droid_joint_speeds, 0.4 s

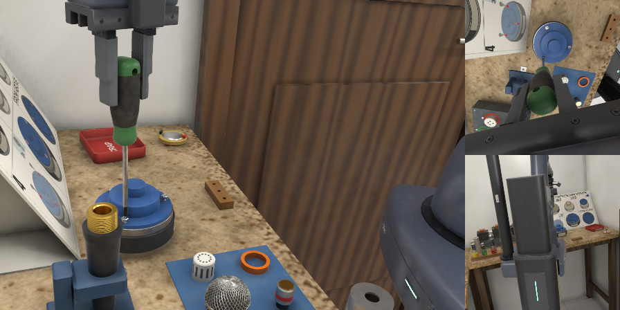R joints -1 31 81 0 68 38, 522 4 227, 0 0 -100, -61 -79 0, 33. Torso joints 518. Camera 401 496 392, -1 -91 -42, -99 -3 11

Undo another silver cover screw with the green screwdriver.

[0.01, 0.00, 0.00, 0.00, 0.01, 2.14, 0.79, 0.000]
